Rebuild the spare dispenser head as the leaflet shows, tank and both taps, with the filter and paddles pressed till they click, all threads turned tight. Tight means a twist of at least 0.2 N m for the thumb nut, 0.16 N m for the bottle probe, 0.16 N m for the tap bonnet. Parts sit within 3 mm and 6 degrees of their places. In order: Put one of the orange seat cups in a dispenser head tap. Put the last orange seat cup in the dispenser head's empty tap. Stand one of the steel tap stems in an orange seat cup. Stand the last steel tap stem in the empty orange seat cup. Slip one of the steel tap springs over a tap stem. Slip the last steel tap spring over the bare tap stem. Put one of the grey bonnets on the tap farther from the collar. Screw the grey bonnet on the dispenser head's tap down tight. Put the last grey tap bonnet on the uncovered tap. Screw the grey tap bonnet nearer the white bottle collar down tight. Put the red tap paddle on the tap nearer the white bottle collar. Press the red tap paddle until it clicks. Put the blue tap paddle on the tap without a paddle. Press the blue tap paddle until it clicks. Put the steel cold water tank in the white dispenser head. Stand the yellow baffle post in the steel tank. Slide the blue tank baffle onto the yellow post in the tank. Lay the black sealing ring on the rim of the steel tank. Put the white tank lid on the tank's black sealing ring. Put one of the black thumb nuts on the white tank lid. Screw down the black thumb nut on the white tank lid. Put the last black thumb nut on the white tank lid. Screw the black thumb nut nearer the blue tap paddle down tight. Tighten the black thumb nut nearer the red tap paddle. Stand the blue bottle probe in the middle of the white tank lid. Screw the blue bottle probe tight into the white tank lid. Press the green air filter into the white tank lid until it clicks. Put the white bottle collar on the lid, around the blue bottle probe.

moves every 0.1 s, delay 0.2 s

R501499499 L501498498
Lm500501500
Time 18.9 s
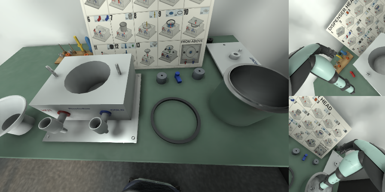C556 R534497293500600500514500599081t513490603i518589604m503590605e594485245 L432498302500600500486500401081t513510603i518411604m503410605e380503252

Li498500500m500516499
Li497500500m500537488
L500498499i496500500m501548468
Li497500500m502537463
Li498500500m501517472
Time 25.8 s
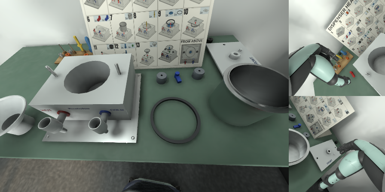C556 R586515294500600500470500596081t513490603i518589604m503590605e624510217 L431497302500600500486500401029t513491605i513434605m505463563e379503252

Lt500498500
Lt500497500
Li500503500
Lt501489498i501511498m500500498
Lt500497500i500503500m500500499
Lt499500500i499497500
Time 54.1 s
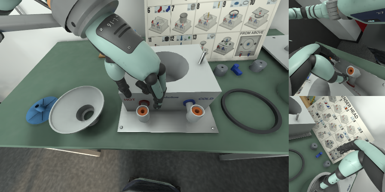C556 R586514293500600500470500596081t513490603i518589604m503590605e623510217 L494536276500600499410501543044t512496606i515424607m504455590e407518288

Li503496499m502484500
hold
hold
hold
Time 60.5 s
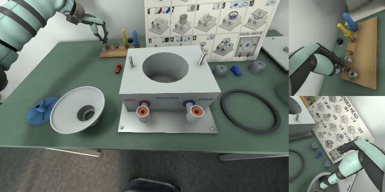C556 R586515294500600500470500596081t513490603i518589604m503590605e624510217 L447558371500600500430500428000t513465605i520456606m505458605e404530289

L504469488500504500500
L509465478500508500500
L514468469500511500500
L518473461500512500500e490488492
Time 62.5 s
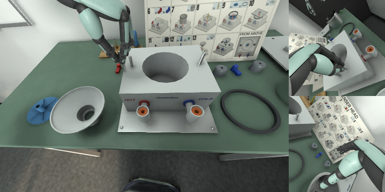C556 R586515294500600500470500596081t513490603i518589604m503590605e624510217 L486529290498600501401498485000t513465604i520457605m505458605e398511279

L511515475499511500500
L506515486499507500500
L502509493
hold
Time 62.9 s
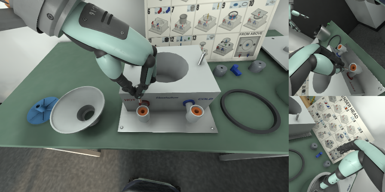C556 R586515294500600500470500596081t513490603i518589604m503590605e623510217 L493535277498600501400498502000t513465604i520457605m505458605e401513283

L499499498500501500500
hold
hold
hold
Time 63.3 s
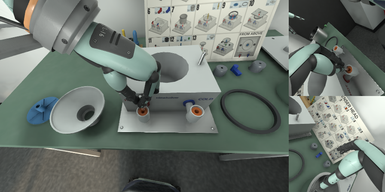C556 R586515294500600500470500596081t513490603i518589604m503590605e624510217 L493537276498600500400498504000t513465604i520457605m505458605e401514283

hold
L499498500
hold
L499499499
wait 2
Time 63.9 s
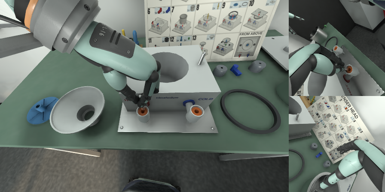C556 R586515294500600500470500596081t513490603i518589604m503590605e624510217 L493537276498600500400498504000t513465604i520457605m505458605e401514283

L499501498
L498503497
L499503498
L499503499501500499500
L499502499
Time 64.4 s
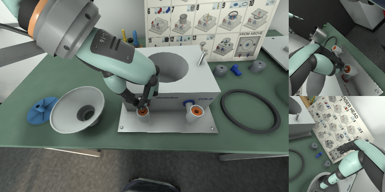C556 R586515294500600500470500596081t513490603i518589604m503590605e624510217 L493538275498600500400498504000t513465604i520457605m505458605e401514283

L499501499500500500500
hold
hold
hold
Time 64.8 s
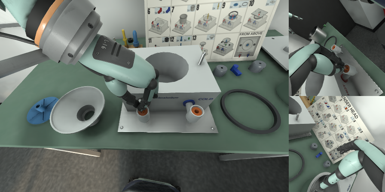C556 R586515294500600500470500596081t513490603i518589604m503590605e624510217 L493539275499600501400499504000t513465604i520457605m505458605e400515283

L500503499
L501507499
L500505499
hold
hold
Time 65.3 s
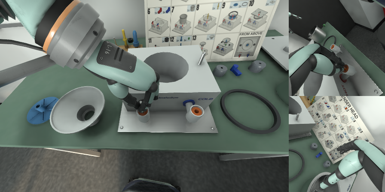C556 R586515294500600500470500596081t513490603i518589604m503590605e624510217 L493542275499600501400499504000t513465604i520457605m505458605e400516283

hold
Lt500502499i500498500m500497500
Lt500509500i501489501m500489501
Lt500514500i501489500m500486500
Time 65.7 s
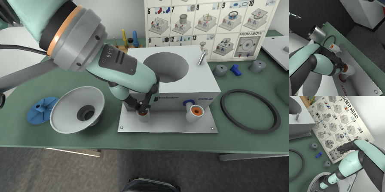C556 R586515294500600500470500596081t513490603i518589604m503590605e624510217 L493542275499600501400499504000t513465604i520457605m505458605e400516284

Lt500513501i501486500m500485501
Lt500509500i500489499m500488500
Li499494499m500494500
Li499499500m500499500
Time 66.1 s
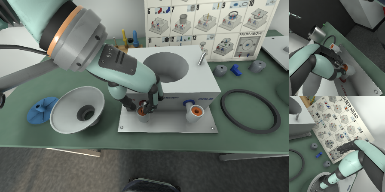C556 R586515294500600500470500596081t513490603i518589604m503590605e624510217 L493542275499600501400499504021t513477605i521444605m505444605e400516283

L500496499
L500487499
L498478501500499500500t500497500i500502500m500502500
L494474512500494500500t500498500i500501500m500501500
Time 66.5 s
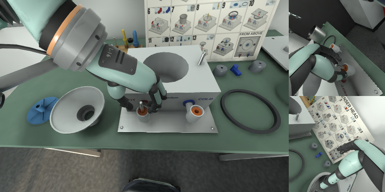C556 R586515294500600500470500596081t513490603i518589604m503590605e624510217 L493541275499600501400499504026t513480604i520441605m505441605e401515283

L490475525500490500500t500497500i500501500m500501500
L486482538500487500500t499500500
L483489547500486499500t500498500i500502500m500501500
L481494550501487499500t500499500m500502500
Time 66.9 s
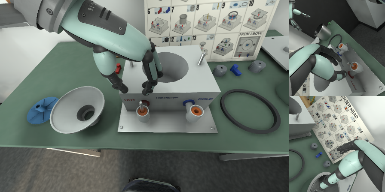C556 R586515294500600500470500596081t513490603i518589604m503590605e623510217 L490530283499600500400499493023t513478604i520442605m505442605e399512281

L480497550501489500500t500498500m500501500
L481499550501490500500t500498500i500501500m500501500e500503501
L481501551501490500500t500499500e503504504
L481502551501489500500t500501500m500501500
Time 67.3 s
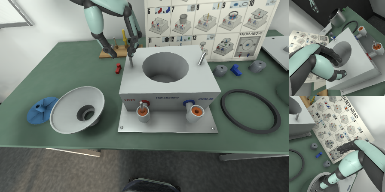C556 R586515294500600500470500596081t513490603i518589604m503590605e624510217 L482528306500600499403499475020t513476604i520444605m505443605e397514280

L481504550501490500500
L481505550501490500500
L481505551501490500500
L482507550502490501500
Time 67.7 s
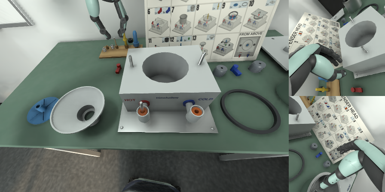C556 R586515294500600500470500596081t513490603i518589604m503590605e624510217 L473530331500600499409500459020t513477604i520444605m505444605e399517283

L482510549502489501500
L482512549501488500500
L483514548501488500500
L484518543502487500500
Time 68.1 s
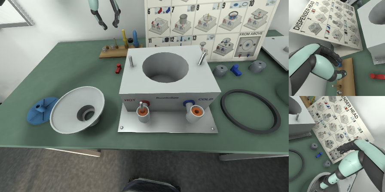C556 R586515294500600500470500596081t513490603i518589604m503590605e624510217 L466534351500600499415499447020t513477604i520444605m505444605e406520288

L486520537502486500500
L491520525502489501500
L495518513502493501500
L497510504501496500500
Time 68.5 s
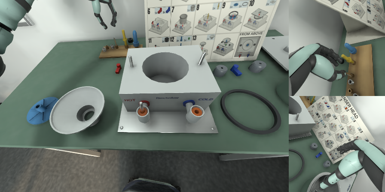C556 R586515294500600500470500596081t513490603i518589604m503590605e624510217 L460542369501600499427500432020t513477604i520444605m505444605e413523292

L499502500
hold
hold
hold
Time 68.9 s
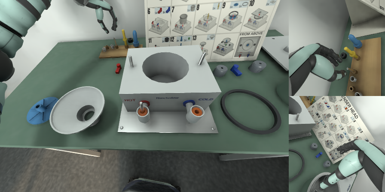C556 R586515294500600500470500596081t513490603i518589604m503590605e624510217 L459546371501600500430500428020t513477604i520444605m505444605e413524292

hold
L500512498e499504501
L500524498
L499525499
L500519499
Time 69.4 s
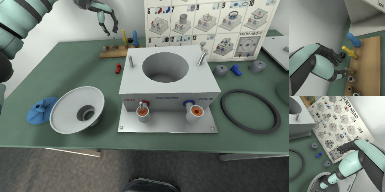C556 R586515293500600500470500596081t513490603i518589604m503590605e624510217 L459552371500600500431500428020t513477604i520444605m505444605e411526292

L500510498
hold
hold
Lt500498500i500503500m500502500
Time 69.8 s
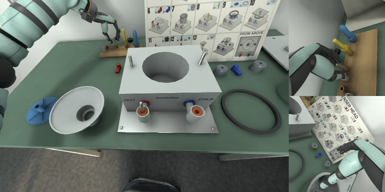C556 R586515293500600500470500596081t513490603i518589604m503590605e624510217 L459557371500600500430500428020t513477604i520444605m505444605e409529291

Lt500496500i500505500m500504500
Li500505500m500505500
Lt500496500i500505500m500505500
Lt500496500i500505500m500505500
Li500505500m500505500
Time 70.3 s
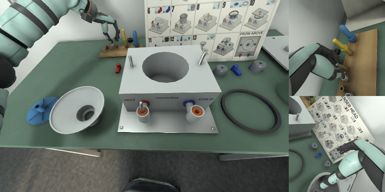C556 R586515293500600500470500596081t513490603i518589604m503590605e624510217 L459557371500600500430500428011t513473604i520450605m505449605e410529291

Lt500496500i500506500m500505500
Lt500496500i500506500m500505500
Lt500496500m500505500
Lt500496500
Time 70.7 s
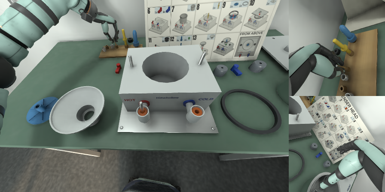C556 R586515293500600500470500596081t513490603i518589604m503590605e624510217 L459557371500600500430500428001t513469604i520456606m505455605e410529291

Lt500499499i499503499m500501499
Lt500498499i499503499
Lt500496499i499504499m500502499
hold
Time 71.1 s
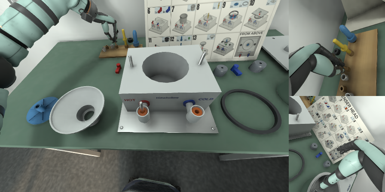C556 R586515293500600500470500596081t513490603i518589604m503590605e624510217 L459557371500600500430500428000t513468604i520458605m505457605e410529291

hold
hold
hold
L500487498
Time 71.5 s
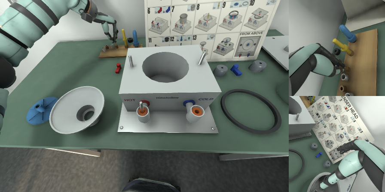C556 R586515293500600500470500596081t513490603i518589604m503590605e624510217 L459557371500600500430500428000t513467605i519461604m505457605e410529291

L501476497
L504471492501505501500
L508470484500511501500m500502499
L514472476500515500500
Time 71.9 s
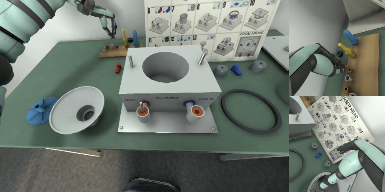C556 R586515293500600500470500596081t513490603i518589604m503590605e624510217 L460549370500600500428500430000t513466604i519462604m505457605e411525291

L519476470500518500500i500501500
L522478464499519500500
L525479459499518500500
L527482455499518500500
